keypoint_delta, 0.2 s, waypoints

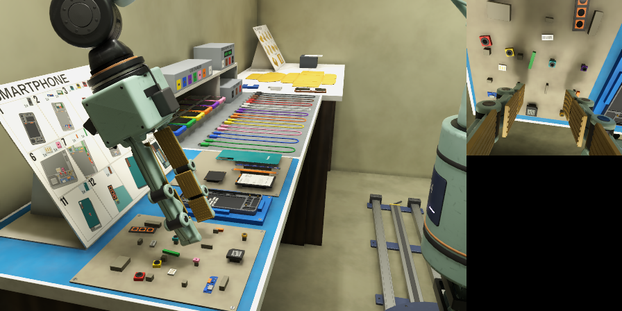R -68 320 579, 41 91 -8, 24 -2 97, 62. Camera 1181, 0 35 94, 100 1 0

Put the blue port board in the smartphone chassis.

R494513453528482490528486490
